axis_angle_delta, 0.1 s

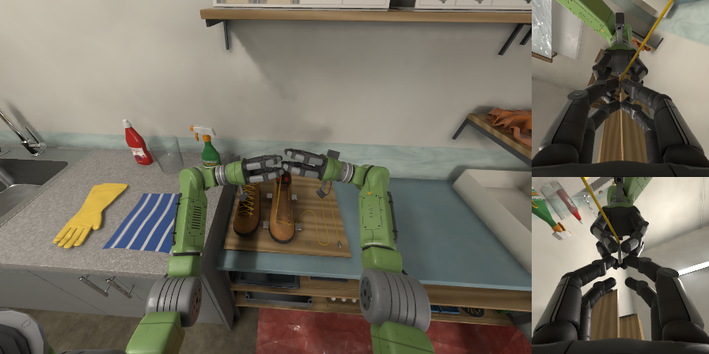R 578 -24 381, 6 98 19, -91 -2 41, 13, tips 18 -15 147, 18 15 147, -18 15 146, -18 -15 147. L 571 3 364, 12 -97 19, 91 3 -40, 1, tips 18 8 147, 18 -9 147, -18 -6 146, -18 6 146. Base. Camera 116 14 725, 74 4 -67, 6 -100 1

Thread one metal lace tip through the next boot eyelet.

right position: -0.1 -0.8 -0.4; gripper: 1.4; thumb: 0.0 0.1 0.0; index: 0.0 0.0 0.0; middle: 0.0 0.0 0.0; ring: 0.0 0.0 0.0
left position: 0.2 0.1 -0.8; rotation: 0.81 -0.57 0.16 3.2; gripper: 0.0; thumb: 0.0 -1.1 -0.5; index: 0.0 1.5 -0.7; middle: 0.0 1.1 -0.5; ring: 0.0 -1.1 -0.5
base: 0.0 0.0 0.0
